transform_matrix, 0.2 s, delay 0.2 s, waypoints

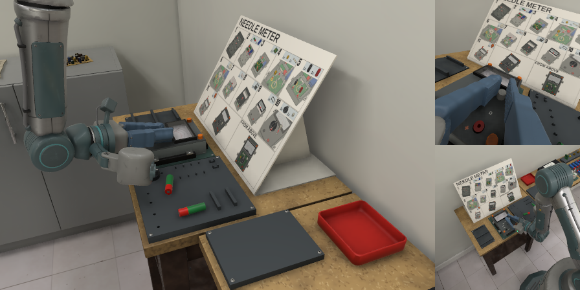R 566 -102 49, 97 5 -23, 5 -100 1, 13. Base. Camera 282 -766 431, 46 73 -50, 84 -55 -3
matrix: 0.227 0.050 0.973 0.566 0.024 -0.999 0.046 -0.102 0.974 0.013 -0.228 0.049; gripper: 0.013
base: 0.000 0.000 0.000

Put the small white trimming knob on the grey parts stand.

matrix: 0.226 0.049 0.973 0.566 0.023 -0.999 0.045 -0.102 0.974 0.012 -0.226 0.061; gripper: 0.000
